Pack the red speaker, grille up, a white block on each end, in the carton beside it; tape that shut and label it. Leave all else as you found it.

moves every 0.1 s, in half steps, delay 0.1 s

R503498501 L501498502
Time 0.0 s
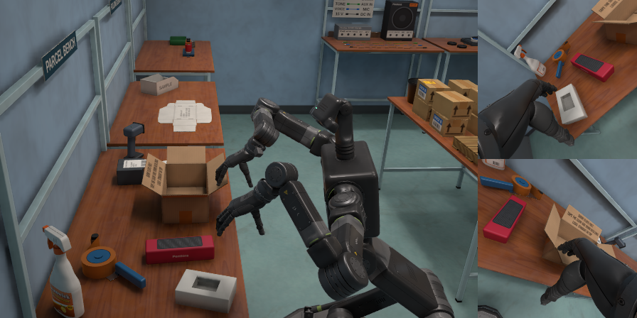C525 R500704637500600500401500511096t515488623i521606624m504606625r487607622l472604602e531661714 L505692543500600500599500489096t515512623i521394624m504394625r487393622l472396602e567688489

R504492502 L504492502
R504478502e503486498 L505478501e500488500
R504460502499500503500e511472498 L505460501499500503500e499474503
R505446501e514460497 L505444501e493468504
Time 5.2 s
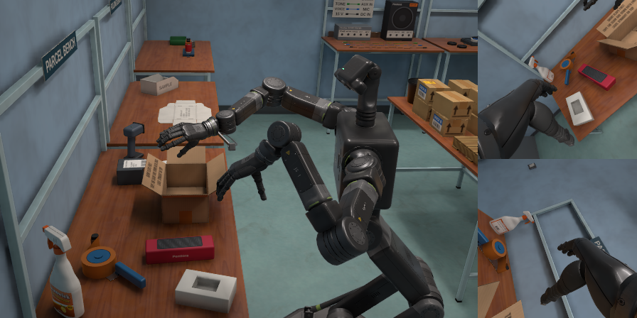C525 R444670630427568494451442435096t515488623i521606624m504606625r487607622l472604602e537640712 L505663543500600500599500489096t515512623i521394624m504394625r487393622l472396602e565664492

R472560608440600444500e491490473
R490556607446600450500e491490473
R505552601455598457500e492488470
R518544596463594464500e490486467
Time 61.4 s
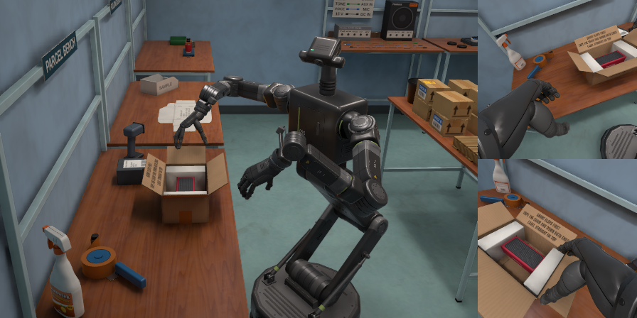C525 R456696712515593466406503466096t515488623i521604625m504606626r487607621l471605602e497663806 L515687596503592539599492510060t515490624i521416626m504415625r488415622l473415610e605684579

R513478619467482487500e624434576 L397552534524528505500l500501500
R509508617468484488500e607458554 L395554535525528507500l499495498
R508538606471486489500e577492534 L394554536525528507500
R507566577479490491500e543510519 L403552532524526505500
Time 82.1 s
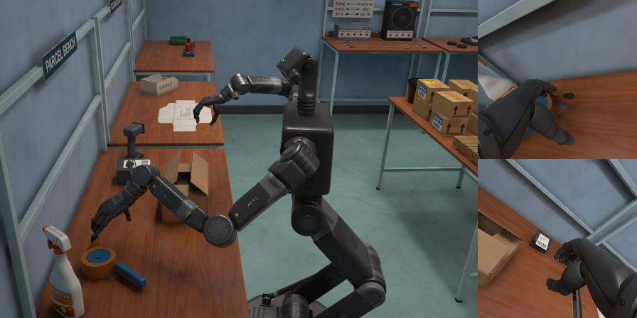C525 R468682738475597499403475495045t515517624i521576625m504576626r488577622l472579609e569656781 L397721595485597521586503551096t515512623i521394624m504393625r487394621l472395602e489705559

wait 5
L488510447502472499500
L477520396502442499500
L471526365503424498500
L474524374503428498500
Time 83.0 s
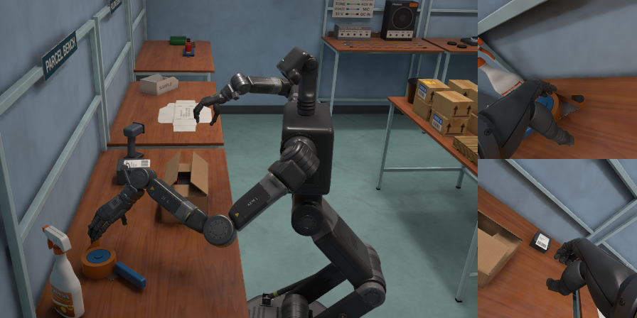C525 R468682738475597499403474495045t515517624i521576625m504576626r488577622l472579609e569656781 L394723586482597519576502565096t515512623i521394624m504393625r487394621l472395602e489704559

L482516416502452499500
L494506466
L500500496
hold
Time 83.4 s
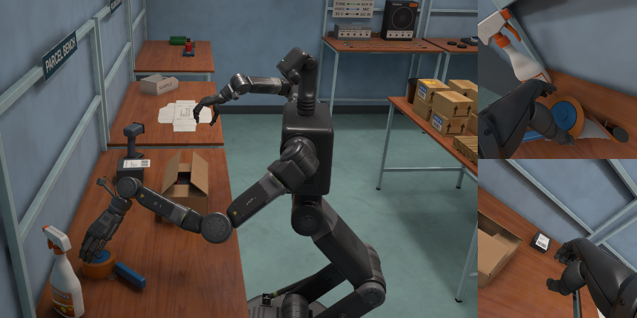C525 R467682738475597499403475495045t515517624i521576625m504576626r488577622l472579609e569656781 L390727568477597513550500587096t515512623i521394624m504393625r487394621l472395602e487702561

hold
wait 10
Lt500502500i500498499
Lt500508497i500490495m500495497r500497499l500499500
Lt499515492i500484491m500488492r500489495l499494496
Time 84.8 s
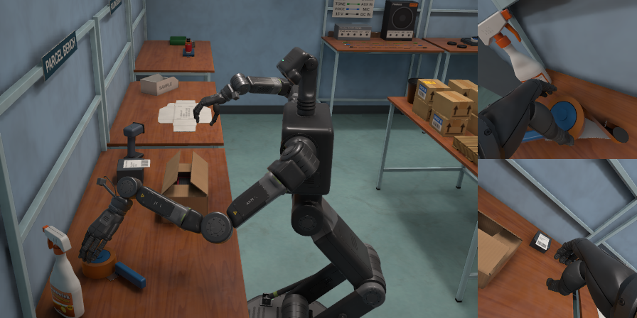C525 R468682738475597499403475495045t515517624i521576625m504576626r488577622l472579609e569656781 L390727568477597513550500587096t515513623i521394624m504393625r487394621l472395602e487702561

Lt501519487i500479486m500480486r501486491l499489492
Lt500516487i500482485m500486489r500480485l499486488
Lm500489491r500486489l498486486
Lm500494495r500491493
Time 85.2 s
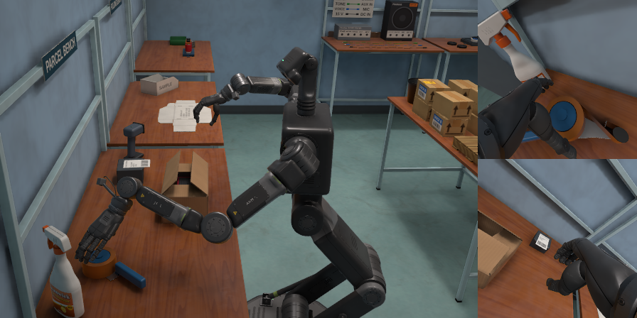C525 R468682738475597499403475495045t515517624i521576625m504576626r488577622l472579609e569656781 L390727568477597513550500587096t516530612i521375612m504375613r488378612l471385595e487702561

Lt500502498r500497497
Lt500498502i500501501m500501501r500501501l500499499
L500510500t500495505i500505505m500505505r500505504l501502503
L501528502
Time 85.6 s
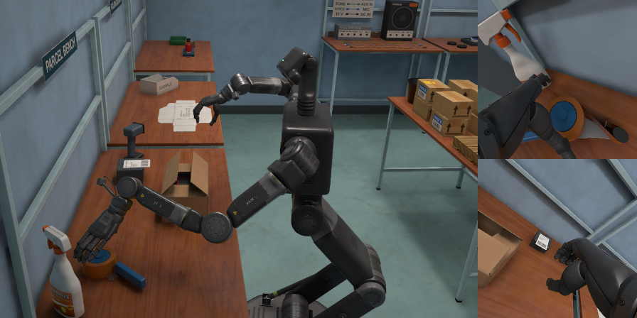C525 R468682738475597499403475495045t515517624i521576625m504576626r488577622l472579609e569656781 L390727568477597513550500587096t515536607i521370607m504370608r487370605l471379588e487702561

L501542502499500498500t500495503i500505504m500505504r500505504
L502544499t500496502i500505503m500504503r500504503
L501542497t500497502e506508499
L502540499t500499501i500501500m501500500
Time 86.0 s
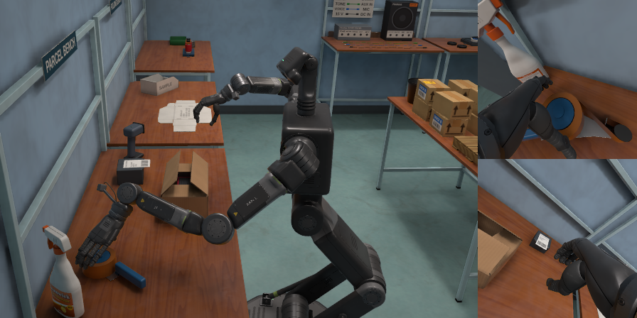C525 R468682738475597499403475495045t515517624i521576625m504576626r488577622l472579609e569656781 L390734569478597512550500587096t515530612i521377612m504376614r487376610l471381591e488704562

L501528497t500495503i500504502m500503501
Lt500500501i500500501m500501500
L502502499t500497502i500501501m500502501
Lt500504498i500498499m500499500r500499500
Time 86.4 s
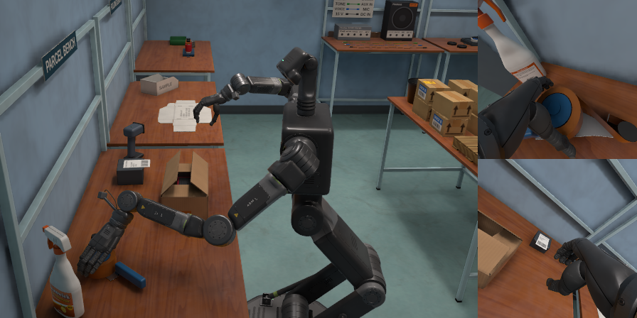C525 R468682738475597499403475495045t515517624i521576625m504576626r488577622l472579609e569656781 L390740569478597512550500587096t515526615i521380614m504379615r487378611l471381591e489706562

Lt500502499i500499500r500500501
hold
Lm500501501r500502501
Lt500495503i500506505m500505504r500506504l500503503
Lr500506504
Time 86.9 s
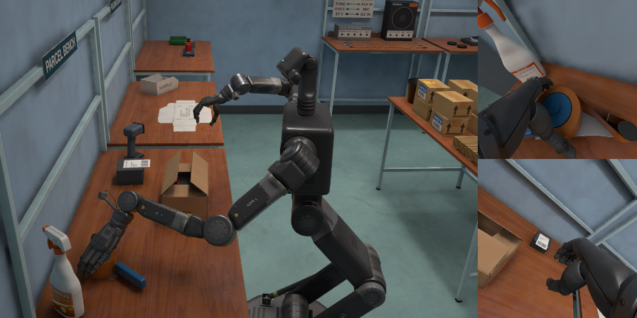C525 R468682738475597499403475495045t515517624i521576625m504576626r488577622l472579609e569656781 L390740569478597512550500587096t515528614i521378614m504379616r488378612l471382591e489706562

Li500508505m500505504r500505504l500504503
Li500510505m500505503r500505503l500504504
Lt500498501i500509505m500506504r500505503l500504503
Lt500498501m500506503r500506503l500504504
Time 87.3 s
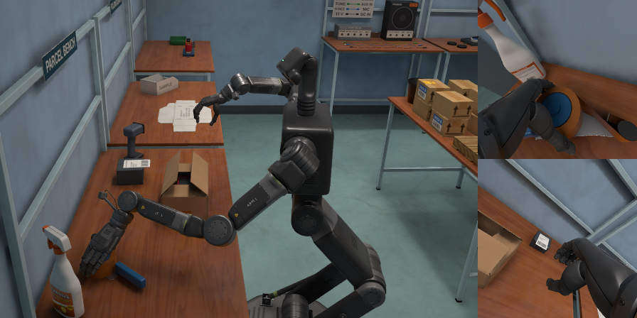C525 R468682738475597499403475495045t515517624i521576625m504576626r488577622l472579609e569656781 L390740569478597512550500587096t515523617i521389621m504386621r488386617l471387595e489706562

Lt500496502i500501500m500506503r500505503l500505504
Lt500496502m500506502r500505503l500505504
Lm500505502r500505502
Lt500502499m500504501r500505501l501506504
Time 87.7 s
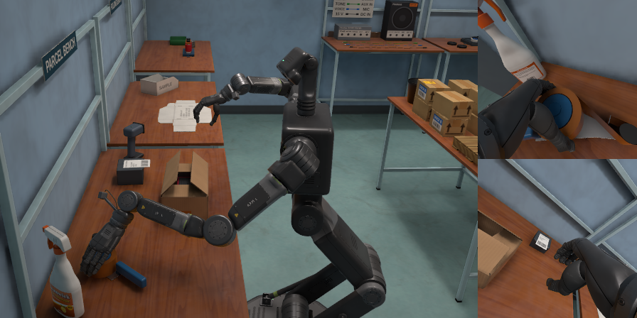C525 R468682738475597499403475495045t515517624i521576625m504576626r488577622l472579609e569656781 L390740569478597512550500587096t515519619i521391622m504393625r488392621l471393600e489706562

Lm500505500r500505500l501505503
Lm500505500r500505500
Lt500496501m500501500r500501500l500502501
Lt500480506i500509503m500504501
Lt501466507i500517504m500509501
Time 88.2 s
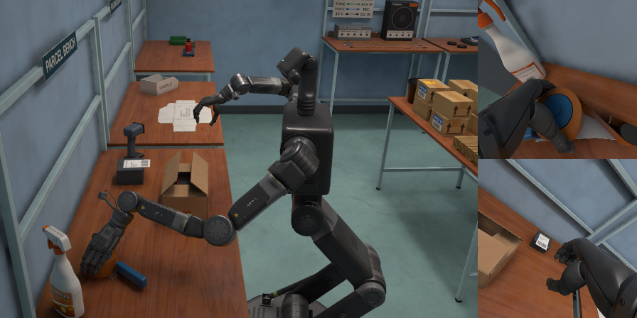C525 R467682738475597499403475495045t515517624i521576625m504576626r488577622l472579609e569656781 L390740569478597512550500587096t515521618i521391622m504398625r488399622l473398604e489706562

Lt501460505i499521504m500514501
Lm500517500
Li499519504m501519501r500501500
hold
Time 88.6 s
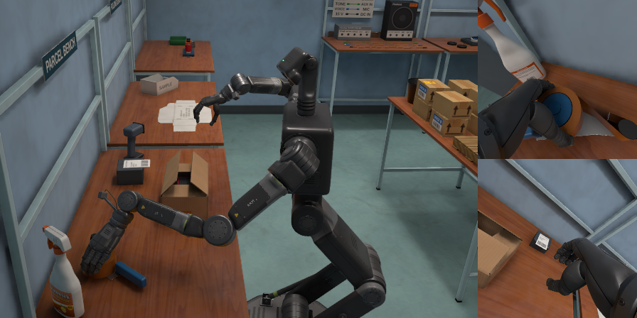C525 R468682738475597499403474495045t515517624i521576625m504576626r488577622l472579609e569656781 L390740569478597513550500587096t515512622i521395623m503396625r488398622l472399604e489706562

Lt499465502
Li499521504m501520500r500501500
L502494499r500506501
L502474499
L505454501499506503500
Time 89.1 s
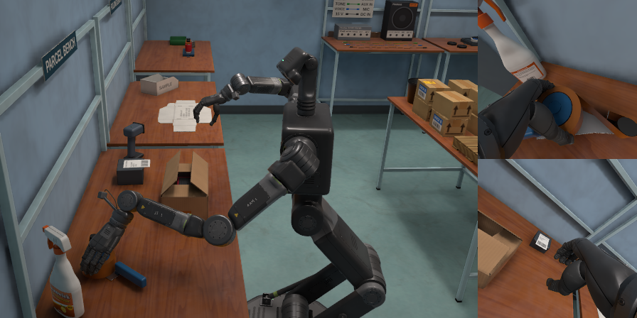C525 R468682738475597499403475495045t515517624i521576625m504576626r488577622l472579609e569656781 L391740569479597513550499587096t516510623i521393623m504394625r488398622l472399604e489706562

L518444508499518503500
L536452514500530500500t497468502i499524505
L550464522500540500500
L556468525500548500500
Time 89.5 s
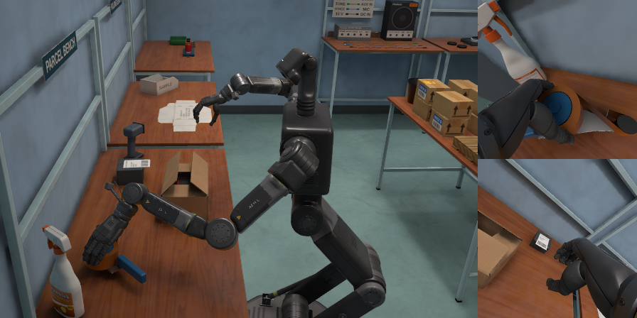C525 R467682738475597499403475495045t515517624i521576625m504576626r488577622l472579609e569656781 L395731571480597516561500579096t516511623i521392622m503393625r487397622l472399604e491706557

L559474526500550500500t495467502m502523501
L557474527500552500500e543498443
L557474527500552500500
L558474529500552500500t496468502i500525505r501507501
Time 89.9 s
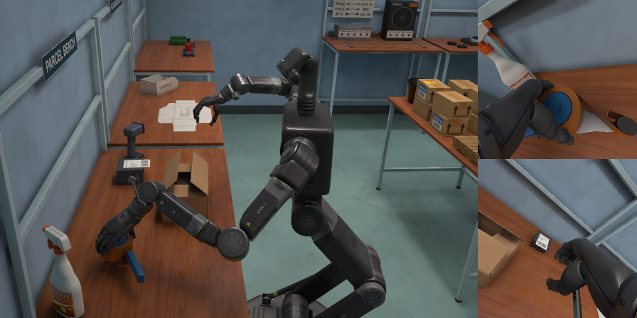C525 R467682738475597499403475495045t515517624i521576625m504576626r488577622l472579609e569656781 L406727577486597521584501554096t515512623i521392622m504393625r487397622l472399604e500708547

L557474527502550499500
R498500485500496500500 L557474527502550499500
R488502438502482496500 L555474528500550500500
R477504391506466494500 L555474528500550500500
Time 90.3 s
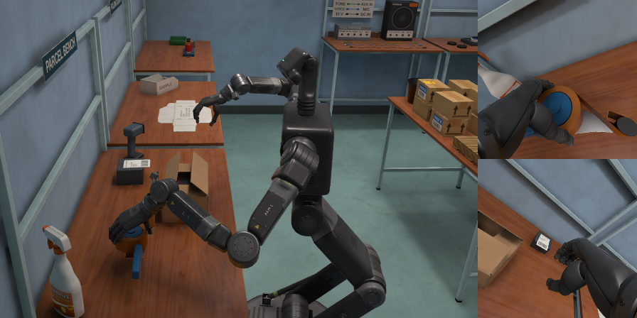C525 R467682736475597498403475493045t515517624i521576625m504576626r488577622l472579609e569656781 L418723582494597525597500522096t515512623i522392622m504393625r488397621l472399604e507706538

R470506363508458493500 L555476528500550500500
R469506361506458494500 L554476526502550499500t496470502i498526505m501524501
R469506361505458493500e367488470 L555476528500552500500
R470506363505458493500e368486458 L555472528500552500500
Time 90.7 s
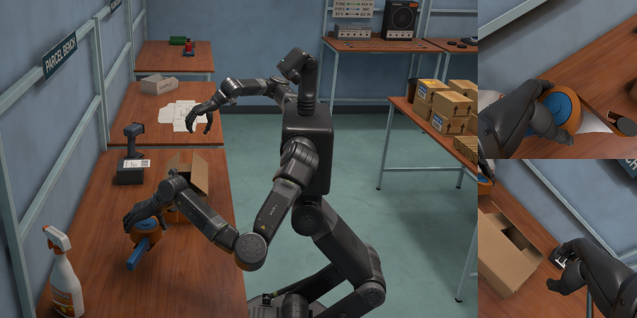C525 R461684710480598496408480466045t515517624i521576625m504576626r488577622l472579609e548656780 L429719588503597525599500488096t514512623i521392622m504393625r488397621l472399604e511703532

R473506364506458494500e370488446 L556474530500550500500
R473506364504458495500e375494435 L556474530500550500500
R473506364504458495500e380494424 L556474530500550500500
R471506365506458494500e387490415 L557474532499550498500
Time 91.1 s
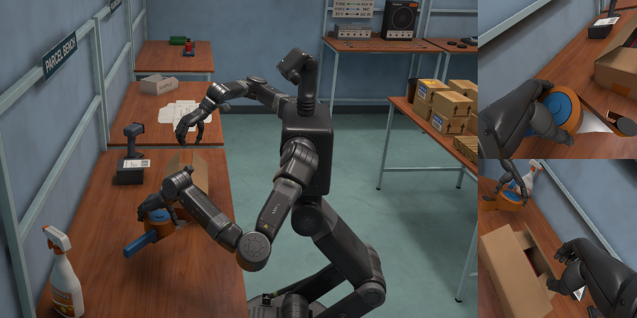C525 R455686683486599495420486441045t515517624i521576625m504576626r488577622l472579609e522653770 L440715594510597523589501455096t514512623i521392622m504393625r488397621l472399604e513700528

R473506364506458494500e393490402 L559474531499550498500
R473504364503458494500e402496397 L559474531500550500500
R473506364503458494500e410502388 L559474531500550500500t498470502i499527505r500508502
R473508364506458494500e420508380 L560476532500552500500
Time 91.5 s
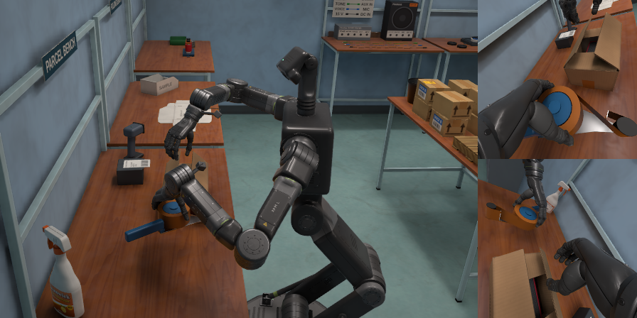C525 R449687656493600496440492420045t515517624i521576625m504576626r488577622l472579609e501651752 L452710599518597517569500428096t514512623i521392622m504393625r488397621l472399604e512697528

R471502365504458495500e430500365 L558470533500552500500
R474506365504460495500 L558474533500550500500
R474506365504460495500 L558474533500548500500
R477506379504464495500 L558474533500550500500
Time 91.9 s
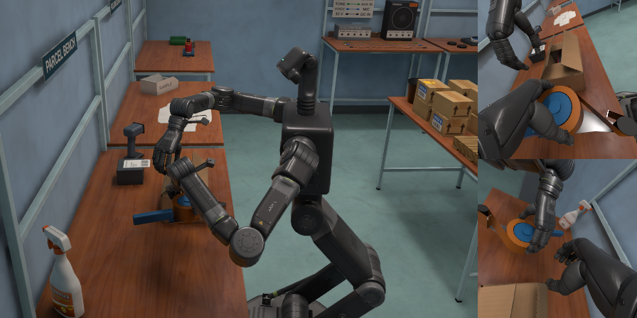C525 R443689629498600499465498406045t515517624i521576625m504576626r488577622l472579609e486652726 L463706605523597510540500408096t515512623i521392622m504393625r488397622l472399604e509697530

R487502429501478497500 L558474533500550500500
R497500474 L559474535500550500500
L560474537500550500500
L553476532499544498500
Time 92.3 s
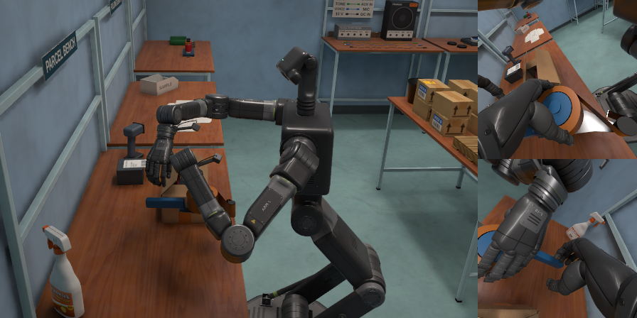C525 R441690616500600500478500402045t515517624i521577625m504576626r488577622l472579609e482654707 L474702611525597502507500400096t515512623i521392622m504393625r488397622l472399604e502697535

R503498505500500500500 L533484518499528498500r501507501
R503498501
hold
hold
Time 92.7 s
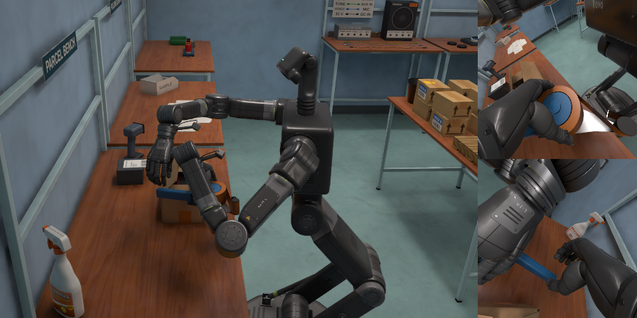C525 R441690617500600500478500402045t515517624i521577625m504576626r488577622l472579609e482654707 L480700614525597497490500401096t515512623i521392622m504393625r488397622l472399604e498697539

L502496503
hold
L503496505
R501498506 L504494507
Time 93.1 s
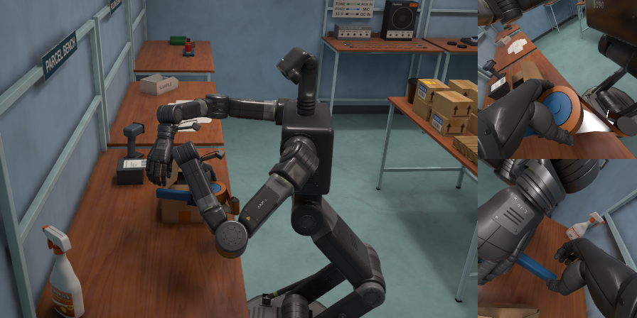C525 R441690617500600500478500403045t515517624i521577625m504576626r488577622l472579609e482654707 L480700614526597498490500401096t515512623i521392622m504393625r488397622l472399604e498698539

R502498508 L504494507
L504494507
hold
hold
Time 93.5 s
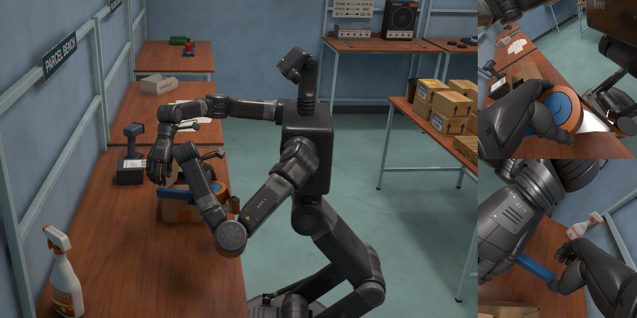C525 R441690617500600500478500403045t515517624i521577625m504576626r488577622l472579609e482654708 L480700615526597498490500401096t515512623i521392622m504393625r488397622l472399604e498698540

hold
R508512507502504496500
R515526510503506494500
R520542511503506494500 L501496502
R522548506502504496500e501518513
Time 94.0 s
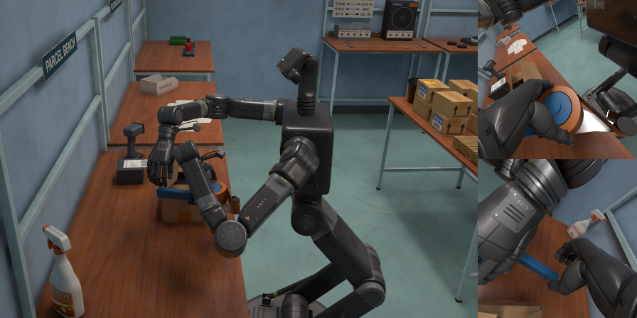C525 R442692618503600501476502403045t515517624i521577625m504576626r488577622l472579609e482655709 L480700614526597498490500401096t515512623i521392622m504393625r488397622l472399604e498698540

R524556502 Lt498469502r500506501
R525558499
R525556499 L503494501499500503500
R524556498
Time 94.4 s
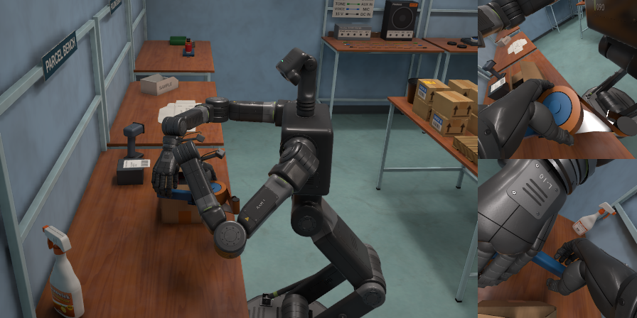C525 R446703619504600503474504403045t515517624i521577625m504576626r488577622l472579609e482660711 L480700615526597498490500400096t515512623i521392622m504393625r488397622l472399604e497698540

R524554498
R521550500
R514542501
R508534502e503514501
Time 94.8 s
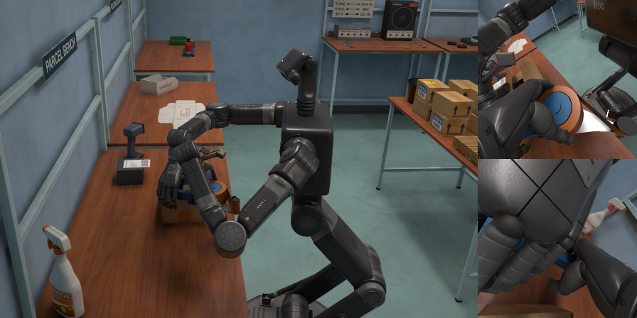C525 R450714618504600502474504403045t515517624i521577625m504576626r488577622l472579609e483666712 L480700614525597497490500400096t515512623i521392622m504393625r488397622l472399604e497698540

R504518502
hold
hold
R503498501
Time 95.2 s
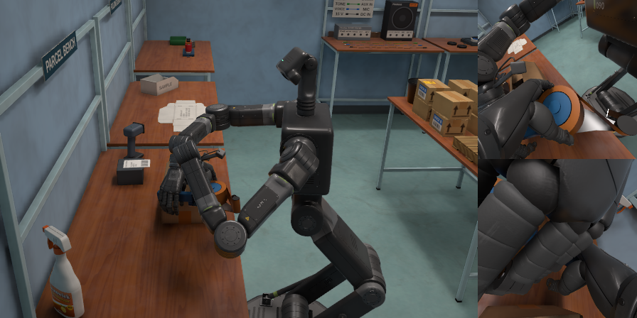C525 R451719618504600503474504403045t515517624i521577625m504576626r488577622l472579609e483668713 L480700614525597497490500401096t515512623i521392622m505393625r488397622l472399604e497698540

hold
Ri500492501m500490500r499490500l500486500
Ri501485497m500484495r499484496l499486500
Ri501484496m500484494r500484496
Ri500484495m501485493r501485494
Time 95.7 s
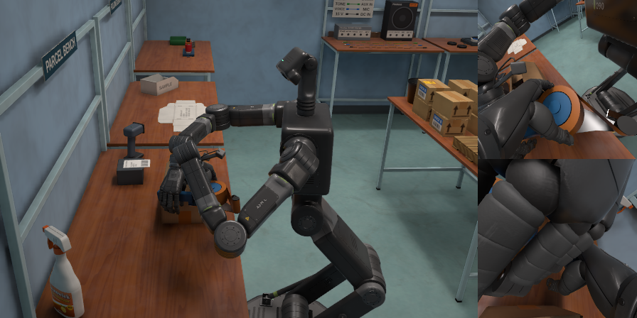C525 R451719618504600503474504403033t515517624i522565624m504564623r487565620l472567609e483668712 L480700614525597497490500401096t515512623i521392622m505393625r488397622l472399604e497698540

Ri499485494m501486492r502486493
Ri499486493m500487491r502486492
Ri498486492m500488490r502487492
Ri498487491m500489490r501488491
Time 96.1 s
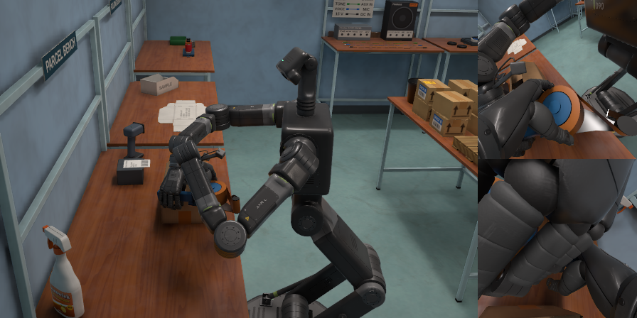C525 R451719618504600503474504403015t515517624i521546616m505547612r489547611l471565609e483668712 L480700614525597497489500401096t515512623i521392622m505393625r488397622l472399604e497698540

Ri497488490m500490489r502489490
Ri497491491m500491489r501490489
Ri500490489m500492488r501491489
Ri501491489m501493488r501492488l500498500
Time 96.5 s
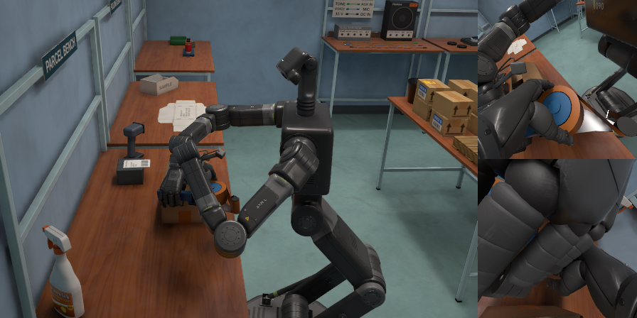C525 R451719618504600503474504403001t515517624i518532604m505534598r491532598l471565609e483668712 L480700615525597497489500401096t514512623i521392622m505393625r488397622l472399604e497698540

Ri502493490m500495489r501493488
Rt501513500i502500496m500501495r500500495l501493500 Lt501469502m499525501
Rt502521499i500502498m500499493r501497490l504487496
Rt504532492m500500494r501496488l505487496
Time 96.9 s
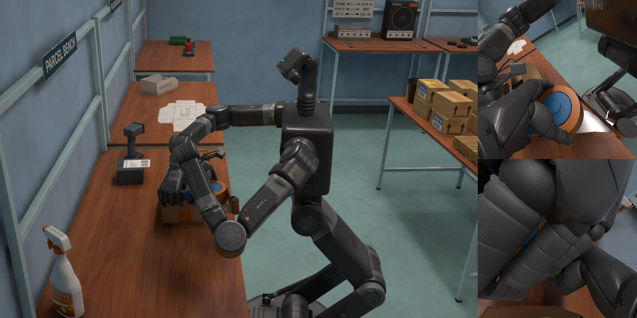C525 R451719618505600503474504403000t516521625i520528596m505529586r491527586l472560609e483668712 L480700615525597497489500401096t513512623i522392622m504392625r488397622l472399604e497698540

Rt506538484m500500493r501496488l505488495
Rt506536483m500501494r501497488l505489494
Rt505533484m500501494r500498489l505489493
Rt505531484m500501494r500499490l504490492
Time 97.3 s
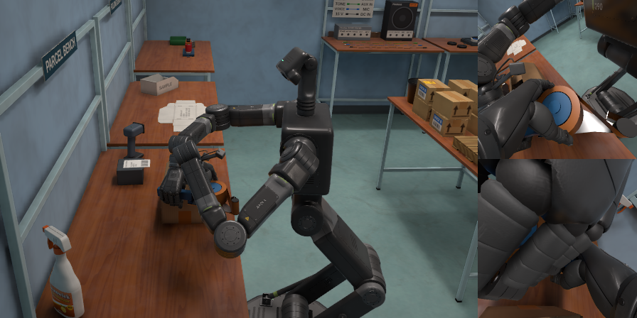C525 R451719618505600503474504403000t519539620i520535599m505530581r492524575l479543602e483668712 L480700615525597497489500401096t513512623i522392622m504392625r488396622l472399604e497698540

Rt505531483m501500493l504490492
Rm501500492l503492493
Rt505530483 Lt502469502i497527505
Rl502496496
Rl502497497
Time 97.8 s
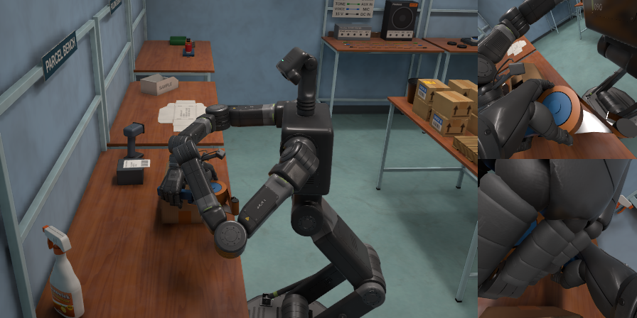C525 R451719618505600502475503403000t519541619i520537599m505530579r492524571l480535595e483668712 L481700615525597498488501401096t513512623i522392622m504392625r488396622l472399604e497698540

Rt505530483
hold
Rt494517496i499493490m500501494r499505500l503497494
Rt499530486l503496494
Rt500531482i499493489
Rt502532481i499492489m501500494
Rt503531481i499493489r500502499
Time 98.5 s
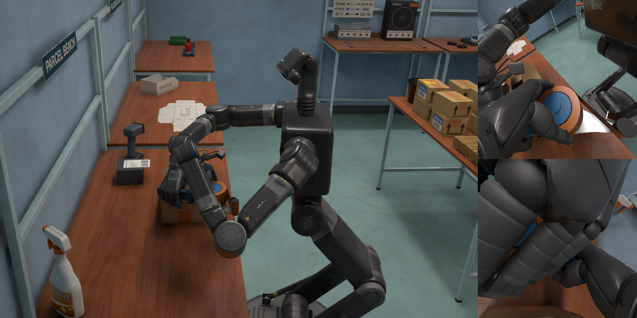C525 R451719618505600502475504403000t516543619i520539597m504532579r491526572l480536593e483668712 L480700615525597497488500401096t514512623i521392622m504392625r488396622l472399604e497698540

Rt503529481i499493489
Rt503529481
Rt503528481i499493490 Lt503469502r500508502
hold
hold
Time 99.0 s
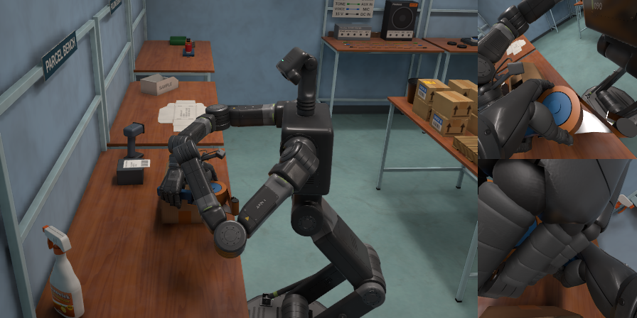C525 R451719618505600503475504403000t518551613i520541590m504532579r492526572l480536593e483668712 L480700615525597497488500401096t514512623i521392622m504392625r488396622l472399604e497698540

Rt498525487i500494489m502500492r500503496l503495493
Rt500527480l503494492
Rt501527480r500502497
Rt501527479i499495490
Rt502526480i499495490l504495495
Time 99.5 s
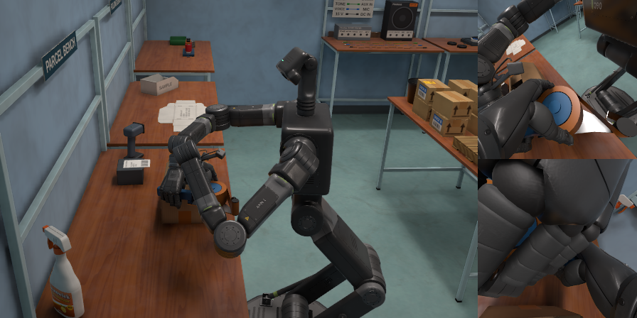C525 R451719618506600503475504403000t518555611i520541585m504533579r492527570l480535591e483668712 L480700614525597497488500401096t514512623i521392622m504392625r488397622l472399604e497698540

Ri499496490
Rt502525480i500496490
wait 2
L501496502500494500500t501485503i498513504m500512502r500503501
L501496502500492500500t499500500i500500501m500500501r500500501
Lt500501500i500500499m500499500r500499500l500499499
